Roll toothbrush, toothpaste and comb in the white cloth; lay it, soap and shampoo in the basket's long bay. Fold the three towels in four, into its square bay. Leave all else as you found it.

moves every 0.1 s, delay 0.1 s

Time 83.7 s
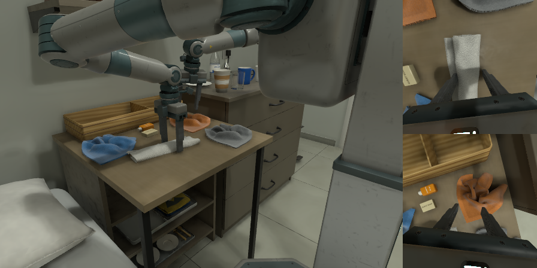C522 R482581522487598512593508535070e569499542 L471602462500600500573500431076e422506398

hold
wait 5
R500499498
hold
hold
R501500493499507500497 L500490499
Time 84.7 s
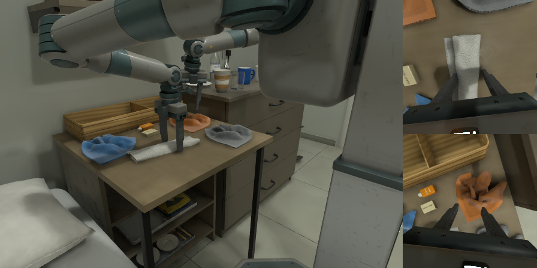C522 R482581521487598512594508532070e570499542 L471602462500600500573500431076e422506398

R503501486497514499500 L500481499
R503503481496520499497 L499475499
R503504479496521499500 L499475498
R502505478496521499497 L499479498
R501505477496521499500 L498484498500500500497
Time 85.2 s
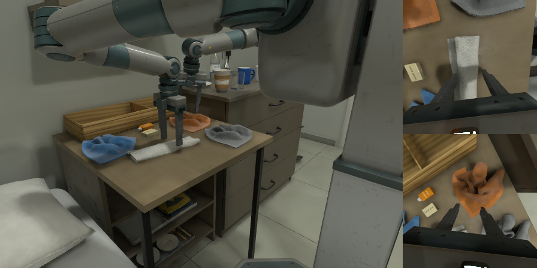C522 R483582515491599510599508508061e567502541 L471593462500600500573500431076e421501397

R500505477496522499497 L493489495
R500506477496522500500 L485493491
R499506476496522500497 L474495484500500500497e489491476
R499507477496521500500 L464497479
R498507476496521499497 L458497475500500500497
